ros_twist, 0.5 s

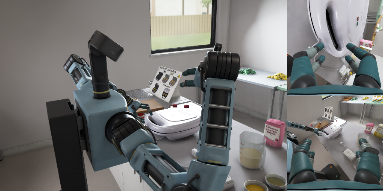R 318 -268 511, 45 79 -41, 79 -57 -22, 112, tips 19 -66 131, 19 66 131, -19 66 131, -19 -66 131. L 401 370 148, 66 -25 -71, 66 -26 71, 54, tips 19 35 131, 19 -35 131, -19 -35 131, -19 35 131. Base. Camera -139 -827 700, 38 87 -30, 91 -42 -5

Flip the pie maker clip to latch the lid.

right_twist: {linear: {x: 0.000, y: 0.000, z: 0.000}, angular: {x: 0.00, y: 0.00, z: 0.00}}
right_gripper: {position: 0.112}
right_thumb: {thumb_x: 0.000, thumb_y: 0.000, thumb_z: 0.000}
right_index: {index_x: 0.000, index_y: 0.000, index_z: 0.000}
right_middle: {middle_x: 0.000, middle_y: 0.000, middle_z: 0.000}
right_ring: {ring_x: 0.000, ring_y: 0.000, ring_z: 0.000}
left_twist: {linear: {x: -0.011, y: -0.008, z: -0.053}, angular: {x: -0.07, y: -0.15, z: 0.00}}
left_gripper: {position: 0.054}
left_thumb: {thumb_x: 0.000, thumb_y: 0.000, thumb_z: 0.000}
left_index: {index_x: 0.000, index_y: 0.000, index_z: 0.000}
left_middle: {middle_x: 0.000, middle_y: 0.000, middle_z: 0.000}
left_ring: {ring_x: 0.000, ring_y: 0.000, ring_z: 0.000}
cmd_vel: {linear: {x: 0.000, y: 0.000}, angular: {z: 0.000}}
